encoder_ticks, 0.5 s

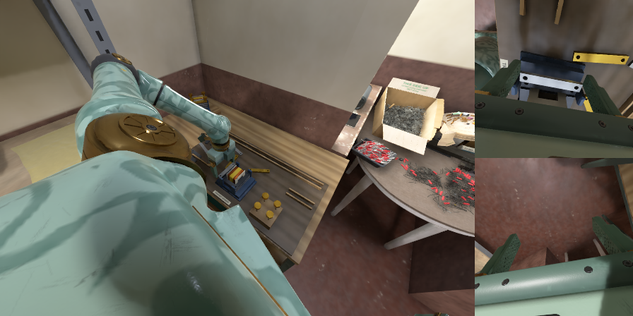R joints 66 47 -77 122 108 -114 110, 370 -187 976, 0 -1 -100, 0 100 -1, 110. L joints 60 96 -96 115 91 -59 -31, 261 480 890, 2 -4 -100, 94 34 0, 95. Torso joints 402. Base. Head 60 48. Camera 85 68 1437, 34 58 -74, 86 -51 0
2801,2587,1175,3439,3272,746,3299,110,2725,3137,956,3356,3086,1378,1697,95,402,0,0,2048,2726,2592

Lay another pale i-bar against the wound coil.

2801,2586,1175,3439,3272,746,3299,110,2722,3119,959,3363,3073,1370,1729,85,402,0,0,2048,2724,2592
